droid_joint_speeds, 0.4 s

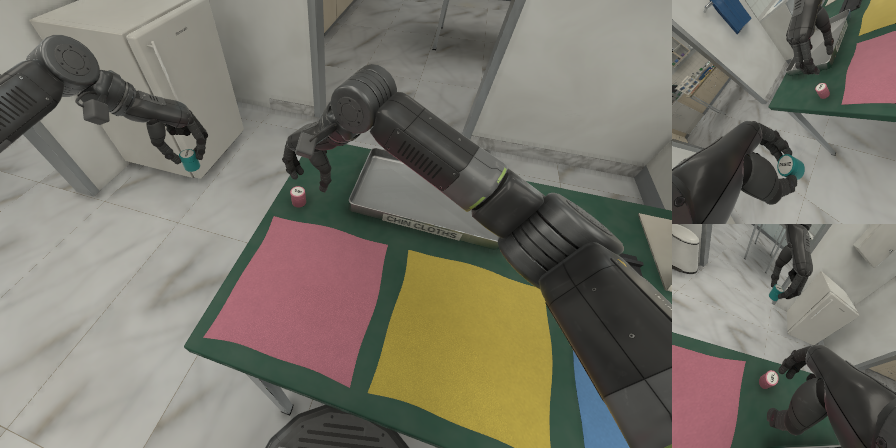R joints 72 5 -62 76 60 -72 4, 535 107 96, -1 0 -100, 55 84 -1, 52, tips 15 13 124, 24 80 125, 6 81 125, -10 40 66, -22 39 60. L joints 82 57 -73 69 107 -68 -47, 568 365 108, 0 0 -100, -60 80 0, 25, tips 14 -26 124, 24 -66 126, 7 -65 125, -10 -42 56, -22 -42 51. Torso joints 282. Base. Head 6 49. Camera 95 10 516, 62 6 -78, 10 -100 0

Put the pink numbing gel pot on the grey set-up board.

[-0.01, -0.24, -0.11, -0.46, -0.02, 0.25, -0.15, 0.46, 0.000, 0.000, 0.000, 0.000, 0.000, 0.000, 0.000, 0.000, 0.000, 0.000, 0.000, 0.000, 0.000, 0.000, 0.000, 0.00, 0.00, 0.00, 0.00, 0.00, 0.01, 0.00, 0.90, 0.000, 0.000, 0.000, 0.000, 0.000, 0.000, 0.000, 0.000, 0.000, 0.000, 0.000, 0.000, 0.000, 0.000, 0.000, 0.003, 0.000, 0.000, 0.000, 0.00, 0.00]
